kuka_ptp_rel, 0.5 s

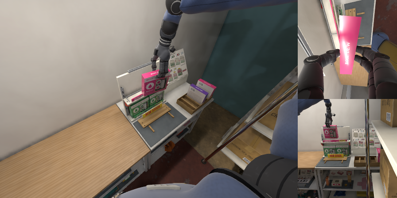R joints 125 44 -116 115 -68 20 -33, 722 -195 1355, 9 17 -98, -96 -25 -13, 38, tips 0 -31 176, 15 30 178, -15 30 178. Torso joints 927. Base. Camera 136 -25 1744, 68 -14 -72, -20 -98 0

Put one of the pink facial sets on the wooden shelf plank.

PTP_REL {A1 -4.92, A2 -9.26, A3 1.25, A4 -5.78, A5 4.29, A6 -1.50, A7 -6.30}
GRIP(23.1)
SET_torso({t1 0.9})
SET_base({forward -0.1, left 0.0, turn_left -0.05})
